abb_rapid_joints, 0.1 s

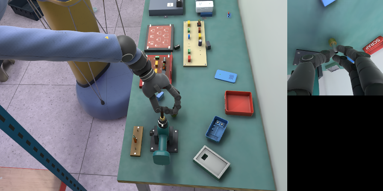R joints 90 54 -116 111 -40 -36 78, 823 -320 838, 57 2 -82, 44 83 33, 0, tips 0 -13 176, 15 13 178, -15 2 175. Torso joints 738. Base. Camera 1122 -799 1712, -41 43 -80, 81 57 -10
MoveAbsJ [89.8,54.3,-116.3,110.8,-39.8,-35.8,77.5], vmax, fine, tool0;
g_MoveTo 0.0;
Set_thumb [0.0,-12.6,176.0];
Set_index [15.2,13.4,178.3];
Set_middle [-15.2,1.8,175.4];
Set_torso [738.0];
Set_base [0.0,0.0,0.0];

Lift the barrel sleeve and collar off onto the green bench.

MoveAbsJ [89.6,54.3,-116.3,110.7,-39.5,-35.8,77.4], vmax, fine, tool0;
Set_thumb [0.0,-4.2,172.4];
Set_index [15.2,0.9,173.4];
Set_middle [-15.2,1.2,174.8];
